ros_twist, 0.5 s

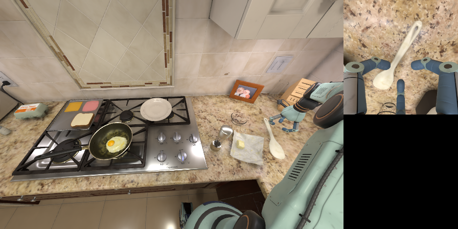R 496 -393 61, 0 1 -100, -14 -99 -1, 47, tips 0 -32 132, 27 16 132, -27 16 132. Base. Head 5 50. Camera 46 217 635, 64 5 -77, 9 -100 0

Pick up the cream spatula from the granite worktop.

twist: {linear: {x: -0.013, y: 0.006, z: -0.104}, angular: {x: 0.00, y: 0.02, z: 0.00}}
gripper: {position: 0.048}
thumb: {thumb_x: 0.000, thumb_y: 0.000, thumb_z: 0.000}
index: {index_x: 0.000, index_y: 0.000, index_z: 0.000}
middle: {middle_x: 0.000, middle_y: 0.000, middle_z: 0.000}
cmd_vel: {linear: {x: 0.000, y: 0.000}, angular: {z: 0.000}}
head: {pan: 0.00, tilt: 0.00}
